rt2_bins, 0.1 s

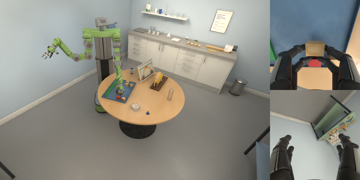R 267 -713 457, 24 -66 -71, 94 -3 34, 126, tips 18 -74 147, 18 74 147, -18 74 147, -18 -74 147. L 619 193 59, 0 -1 -100, 46 89 0, 40, tips 18 28 146, 18 -29 146, -18 -15 144, -18 16 144. Base. Camera 2177 73 1332, -78 16 -61, 16 99 6

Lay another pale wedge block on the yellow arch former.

0 128 128 128 128 128 128 0 128 128 128 128 128 128 128 128 128 128 128 128 128 130 144 124 124 126 202 128 129 128 128 126 128 128 126 128 128 129 128 128 128 128
